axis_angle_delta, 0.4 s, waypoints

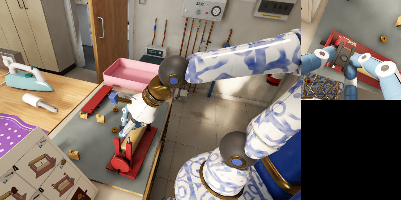R 409 -67 223, 43 -18 -88, -39 -92 0, 12, tips 0 -30 146, 5 3 147, -5 3 147. Base. Camera 390 320 621, -9 -80 -60, -100 6 8

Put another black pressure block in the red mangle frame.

position: 0.1 0.1 -5.5; rotation: -0.47 0.85 -0.23 0.4; gripper: 1.4; thumb: 0.0 1.3 -0.5; index: -1.7 -0.9 -1.1; middle: 1.8 -1.0 -1.2
